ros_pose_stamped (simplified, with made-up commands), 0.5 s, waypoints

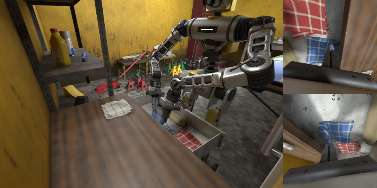R 435 -34 816, 38 46 -80, -92 21 -32, 3. L 461 90 814, 31 -4 -95, 93 -21 31, 3. Base. Camera 854 517 1269, -45 -76 -46, -85 52 -2
right_pose: {position: {x: 0.4345, y: -0.0338, z: 0.8162}, orientation: {x: -0.625, y: 0.715, z: 0.050, w: 0.310}}
right_gripper: {position: 0.0026}
left_pose: {position: {x: 0.4609, y: 0.0895, z: 0.8142}, orientation: {x: 0.771, y: 0.617, z: 0.111, w: 0.113}}
left_gripper: {position: 0.0027}
base: {forward: 0.0000, left: 0.0000, turn_left: 0.000}

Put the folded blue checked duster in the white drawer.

right_pose: {position: {x: 0.4014, y: -0.0251, z: 0.7786}, orientation: {x: -0.615, y: 0.729, z: 0.080, w: 0.290}}
right_gripper: {position: 0.0000}
left_pose: {position: {x: 0.4297, y: 0.0976, z: 0.7784}, orientation: {x: 0.779, y: 0.615, z: 0.088, w: 0.085}}
left_gripper: {position: 0.0000}
